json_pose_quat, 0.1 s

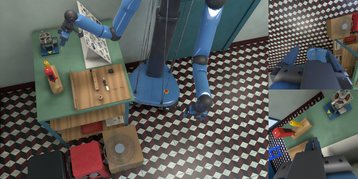R 278 -653 252, 21 -39 -90, -98 -11 -18, 8. L 594 231 130, 0 0 -100, 0 -100 0, 94. Base. Camera 1103 -108 1356, -46 -3 -89, -15 99 4
{"right": {"position": [0.278, -0.653, 0.252], "rotation": [0.072, 0.715, -0.661, 0.215], "gripper": 0.008}, "left": {"position": [0.594, 0.231, 0.130], "rotation": [0.000, 1.000, 0.000, 0.000], "gripper": 0.094}, "base": [0.000, 0.000, 0.000]}

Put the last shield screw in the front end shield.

{"right": {"position": [0.240, -0.685, 0.274], "rotation": [0.108, 0.707, -0.659, 0.232], "gripper": 0.000}}
